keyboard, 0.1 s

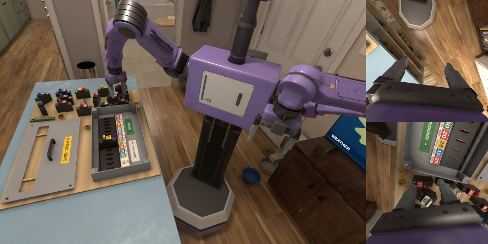R -291 604 887, 0 100 -1, -72 -1 -69, 58. L 302 427 415, 0 100 0, 90 0 -44, 94. Base. Camera 1562, 6 66 75, 100 -9 0

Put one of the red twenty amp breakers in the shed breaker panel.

R> f8 w6 e3
